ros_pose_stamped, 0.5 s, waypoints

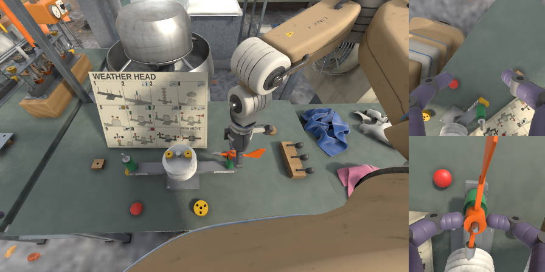R 291 -209 137, -1 0 -100, -95 31 1, 24, tips 0 -22 130, 0 18 131. L 321 326 266, 0 1 -100, 93 36 1, 59, tips 0 38 146, 0 -37 146. Base. Camera 85 -26 598, 55 -22 -81, -37 -93 0
right_pose: {position: {x: 0.2910, y: -0.2090, z: 0.1369}, orientation: {x: 0.587, y: -0.809, z: -0.002, w: 0.005}}
right_gripper: {position: 0.0238}
right_thumb: {thumb_x: 0.0000, thumb_y: -0.0225, thumb_z: 0.1295}
right_index: {index_x: 0.0000, index_y: 0.0179, index_z: 0.1307}
left_pose: {position: {x: 0.3211, y: 0.3260, z: 0.2656}, orientation: {x: -0.564, y: -0.826, z: -0.006, w: 0.003}}
left_gripper: {position: 0.0590}
left_thumb: {thumb_x: 0.0000, thumb_y: 0.0384, thumb_z: 0.1460}
left_index: {index_x: 0.0000, index_y: -0.0372, index_z: 0.1464}
base: {forward: 0.0000, left: 0.0000, turn_left: 0.000}

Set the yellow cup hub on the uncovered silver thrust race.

right_pose: {position: {x: 0.2972, y: -0.2638, z: 0.2101}, orientation: {x: 0.583, y: -0.813, z: -0.002, w: 0.003}}
right_gripper: {position: 0.0347}
right_thumb: {thumb_x: 0.0000, thumb_y: -0.0257, thumb_z: 0.1297}
right_index: {index_x: 0.0000, index_y: 0.0259, index_z: 0.1309}
left_pose: {position: {x: 0.3228, y: 0.2379, z: 0.2658}, orientation: {x: -0.555, y: -0.832, z: -0.001, w: 0.001}}
left_gripper: {position: 0.0601}
left_thumb: {thumb_x: 0.0000, thumb_y: 0.0390, thumb_z: 0.1460}
left_index: {index_x: 0.0000, index_y: -0.0374, index_z: 0.1464}
base: {forward: 0.0000, left: -0.0001, turn_left: 0.000}
